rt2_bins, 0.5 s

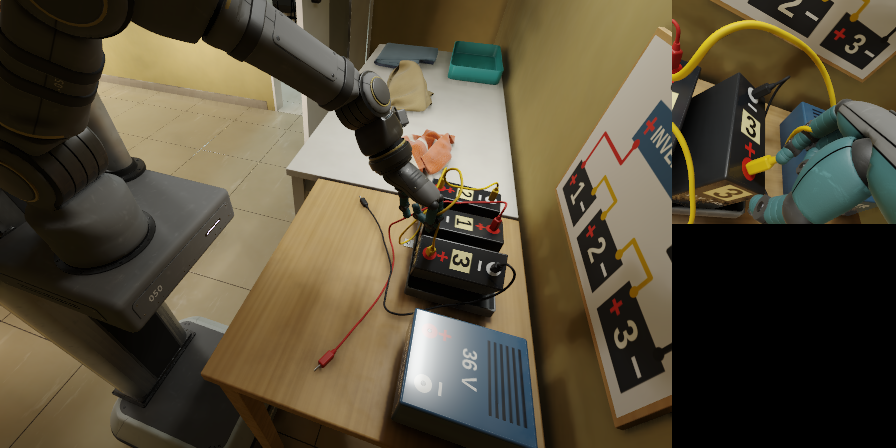R 545 196 169, 8 15 -98, 89 -46 0, 20, tips 13 17 104, 12 62 105, 6 37 63. Base. Camera 532 -217 545, -22 67 -71, 95 32 2

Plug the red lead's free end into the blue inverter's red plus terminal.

0 128 144 129 128 128 128 193 128 128 128 129 127 128 128 128 128 128 128 128
